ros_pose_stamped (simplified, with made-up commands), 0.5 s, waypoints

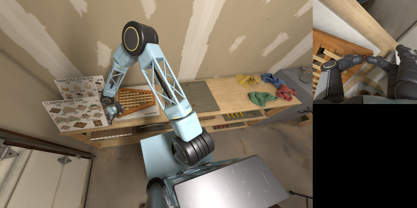R 526 403 62, -1 3 -100, -47 88 4, 5, tips 0 -16 157, 30 96 176, 0 13 159, -30 90 178. Base. Head -16 57. Camera 6 182 930, 52 -15 -84, -27 -96 0
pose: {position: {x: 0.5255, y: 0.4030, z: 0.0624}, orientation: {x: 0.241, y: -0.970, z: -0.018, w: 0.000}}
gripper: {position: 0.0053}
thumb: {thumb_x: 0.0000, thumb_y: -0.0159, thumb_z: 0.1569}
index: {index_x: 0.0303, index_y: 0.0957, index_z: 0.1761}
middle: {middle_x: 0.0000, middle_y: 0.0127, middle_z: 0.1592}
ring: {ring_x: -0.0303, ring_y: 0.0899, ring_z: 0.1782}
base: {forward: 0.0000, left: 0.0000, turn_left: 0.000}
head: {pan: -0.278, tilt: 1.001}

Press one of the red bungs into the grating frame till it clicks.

pose: {position: {x: 0.5240, y: 0.4040, z: 0.0701}, orientation: {x: 0.242, y: -0.970, z: -0.007, w: 0.002}}
gripper: {position: 0.0070}
thumb: {thumb_x: 0.0000, thumb_y: -0.0170, thumb_z: 0.1570}
index: {index_x: 0.0303, index_y: 0.0949, index_z: 0.1766}
middle: {middle_x: 0.0000, middle_y: 0.0136, middle_z: 0.1593}
ring: {ring_x: -0.0303, ring_y: 0.0892, ring_z: 0.1783}
head: {pan: -0.270, tilt: 1.001}
